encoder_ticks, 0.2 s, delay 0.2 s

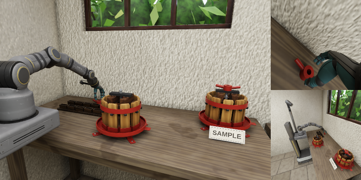R joints -17 74 -28 52 31 23 0, 702 32 49, 0 0 -100, 99 -15 0, 55, tips 13 6 105, 20 73 106, 6 73 106. Torso joints 582. Base. Camera -396 -656 444, 91 34 -26, 35 -94 0
1858,2888,1733,2642,2395,2308,2053,55,13,6,105,20,73,106,6,73,106,582,0,0,2048

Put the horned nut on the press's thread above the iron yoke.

1868,2909,1744,2630,2399,2293,2049,52,13,9,105,20,72,106,6,70,106,582,0,0,2048
